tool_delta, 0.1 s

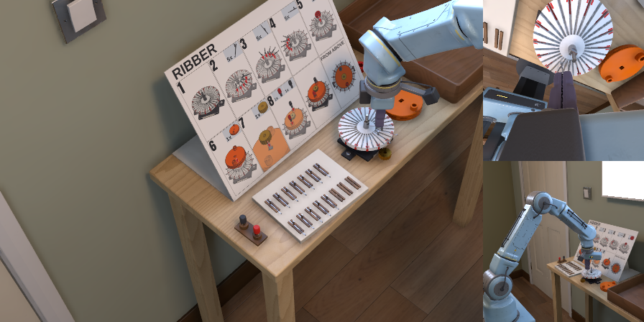R 190 1040 960, 0 100 0, 8 0 100, 0. Camera 1887, -6 77 64, 100 8 0

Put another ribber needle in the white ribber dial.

R486521514500500488499
